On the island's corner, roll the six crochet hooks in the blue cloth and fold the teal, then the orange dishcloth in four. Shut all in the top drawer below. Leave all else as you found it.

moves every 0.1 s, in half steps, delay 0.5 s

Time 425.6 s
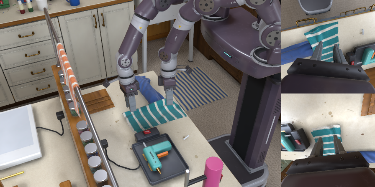C540 R477731498508598481463521591036e509621534 L518729507501599485495485401036e551612505

L498494478504532499500e500494477
L498496478506532501500
L499496480506532501500
L498494481504532499500
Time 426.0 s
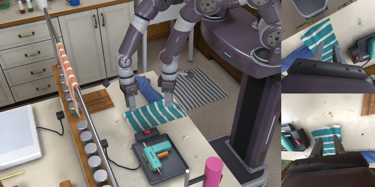C540 R477731498508598481463521591036e509621534 L517729503499599489471489405033e551611501

L498494481504532499500
L498496481504532499500
L498496481504532499497
L499496480504532499497
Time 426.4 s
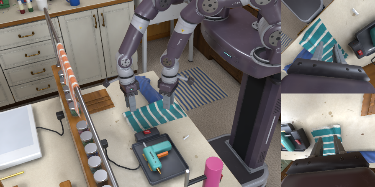C540 R477731498508598481463521591036e509621534 L516728498497600493449492414033e550609497

L499496480504532499500
L499494480504532499500
L499494480504532499500
L499494480504532499500
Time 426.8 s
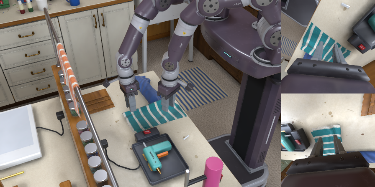C540 R477731498508598481463521591036e509621534 L515727494496600497430496428031e549608493

L499496483504530499500
L500496490504518499500
hold
hold
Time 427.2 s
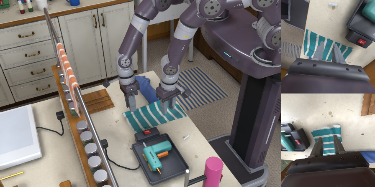C540 R477731498508598481463521591036e509621534 L515726489497600502415498447030e549607488

hold
hold
hold
hold
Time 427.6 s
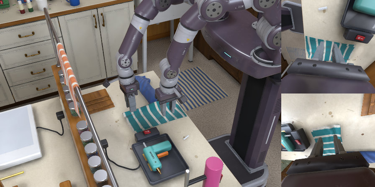C540 R477731498508598481463521591036e509621534 L514726486498600506407501462030e549608485

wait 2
R502496496497502500500
R501494489493506501500
R502492480490510500500
R502488473486514501500
R498486468484518503500
R492482465481522502500
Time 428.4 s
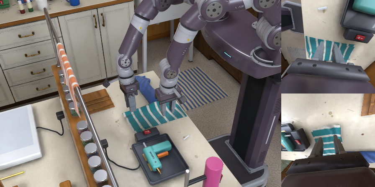C540 R477731497508598480464521591036e509621534 L514726486498600505407500462030e549608485

R487480464480526503500
R481478469479532506500
R477478478482536507500
R473478488485540507500
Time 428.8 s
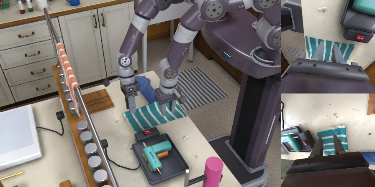C540 R477729493505596472471528591036e510620534 L514726486498600505407501462030e549608485

R470480501488544507500
R471486515494548505500
R477490529500552503500
R487494541504552499500
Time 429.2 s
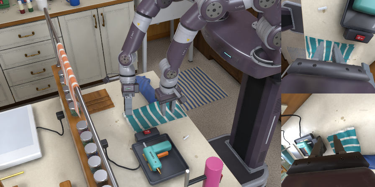C540 R473725485493590458493542590036e511617534 L514726486498600505407501462030e549608485

R500500554509550495500
R513506561511550491500
R529510564512548486500
R543512563512546480500e502484496
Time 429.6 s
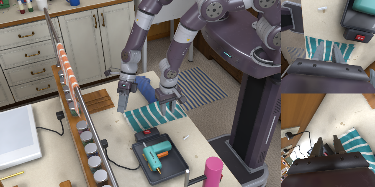C540 R466722488474588459522547586036e513614535 L514726486498600505407501462030e549608485

R555514559512542477500
R575512558513544472500
R575506542510538471500 L504498502
R569506532506532472500
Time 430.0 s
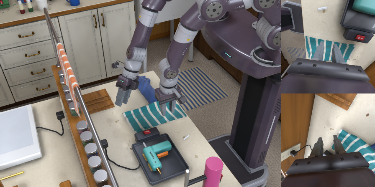C540 R468723500468592476555538574036e515610535 L514726486498600505407500462030e549608485

R566504521503528475500
R560502514502522478500
R550498508499518480500
R539496504497514484500
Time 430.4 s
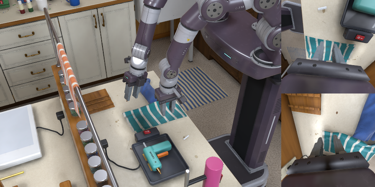C540 R480725511481598492579520557036e516607534 L514726486498600505407500462030e549608485

R530496502498510488500
R518498501499506493500
hold
R503498500
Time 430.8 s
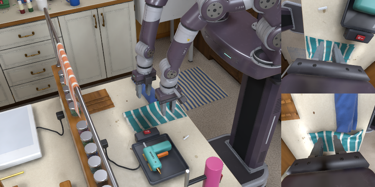C540 R493726515496600496590505543036e517605534 L514726486498600505407501462030e549608485

hold
hold
hold
hold
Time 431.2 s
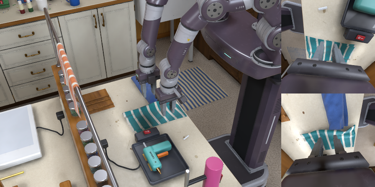C540 R497726515502600495593500538036e517604534 L514726486498600505407500462030e549608485

R501500502
R500500503
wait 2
R503498500
L500498500
R503508495500498500500 L491508505498498501500
R502520490500494500496 L479520512498494501500
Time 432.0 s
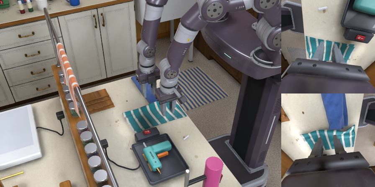C540 R497726515502600495593500538036e517604535 L514726486498600505407500462030e549608485

R503526488500492500500 L474526516500492500500
R502526486500492500495 L476526514500492500500
R502526490500492500500 L482524512500492500500
R502522493501492502500 L486522508498492501500
R502522496500494503500 L495522507498494501500
